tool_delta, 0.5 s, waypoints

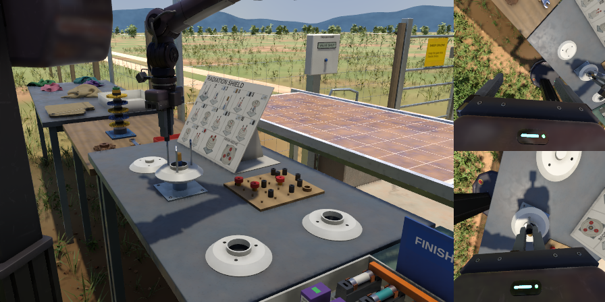R -168 271 987, 0 100 0, 50 0 87, 13. L -528 -4 1223, 0 100 0, 94 0 -34, 110. Base. Camera 440, 0 32 95, 100 0 0

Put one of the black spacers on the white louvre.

R500500563500500500487 L500500500500500500500 B500500500
